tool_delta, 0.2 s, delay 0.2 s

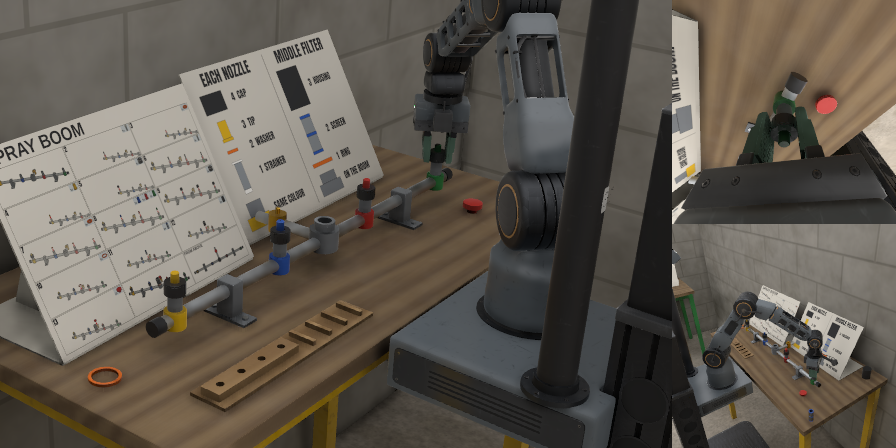R 222 702 1912, 0 100 -1, 100 0 -1, 29. Base. Camera 798, 2 41 91, 100 -5 0

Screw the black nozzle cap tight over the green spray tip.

R498501499499500611471 B500500500
